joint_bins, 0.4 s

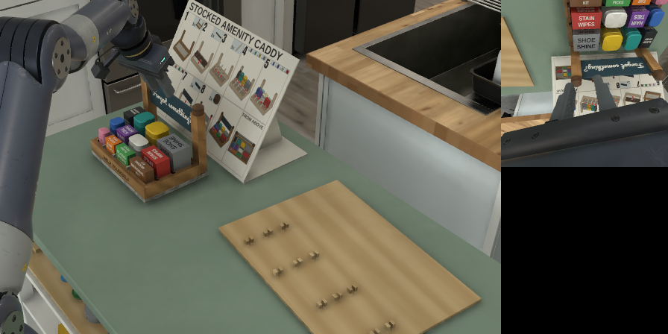R joints -41 54 43 -14 60 30, 613 423 250, 43 9 -90, -26 96 -2, 31. Torso joints 575. Base. Camera -35 -674 963, 51 63 -59, 78 -62 0

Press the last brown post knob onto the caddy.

110 103 173 117 114 155 71 128 128 128 128
